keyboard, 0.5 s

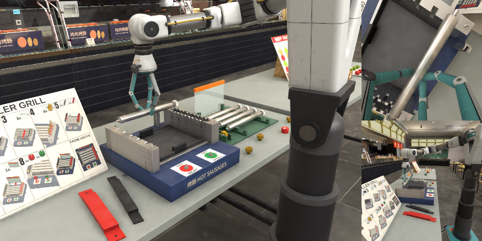R -129 384 1066, 0 100 0, -70 0 71, 12, tips 0 -25 199, 5 5 199, -4 5 200. Base. Camera 1326, -1 37 93, 100 2 0

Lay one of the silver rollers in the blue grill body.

> f27 w4 i1 l1 z5
